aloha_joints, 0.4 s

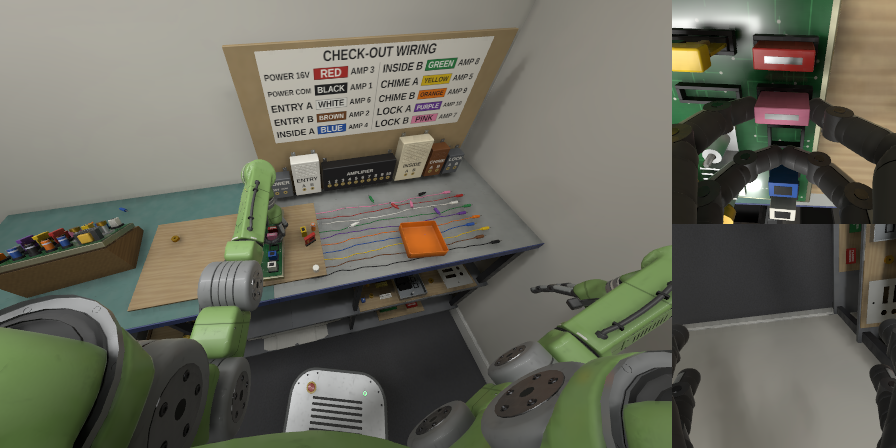R joints 56 -16 90 41 65 -153 -3, 319 -543 126, 0 0 -100, 98 20 0, 126, tips 18 -74 147, 18 74 147, -18 74 147, -18 -74 147. L joints 7 4 75 21 50 -139 149, 531 266 63, -15 3 -99, 22 -97 -6, 30, tips 18 22 146, 18 -24 147, -18 -7 142, -18 5 142. Torso joints 730. Base. Camera 108 5 710, 62 5 -79, 9 -100 0
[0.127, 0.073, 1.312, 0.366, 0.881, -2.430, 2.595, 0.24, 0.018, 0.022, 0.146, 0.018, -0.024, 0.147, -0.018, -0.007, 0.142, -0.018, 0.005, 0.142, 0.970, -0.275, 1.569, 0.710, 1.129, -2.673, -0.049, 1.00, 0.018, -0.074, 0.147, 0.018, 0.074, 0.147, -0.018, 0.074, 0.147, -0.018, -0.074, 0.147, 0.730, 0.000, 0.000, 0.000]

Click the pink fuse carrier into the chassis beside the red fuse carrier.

[0.128, 0.076, 1.300, 0.369, 0.875, -2.422, 2.588, 0.11, 0.018, -0.013, 0.128, 0.019, 0.024, 0.119, -0.018, 0.021, 0.123, -0.018, -0.022, 0.123, 0.969, -0.274, 1.568, 0.710, 1.128, -2.673, -0.048, 1.00, 0.018, -0.074, 0.147, 0.018, 0.074, 0.147, -0.018, 0.074, 0.147, -0.018, -0.074, 0.147, 0.730, 0.000, 0.000, 0.000]
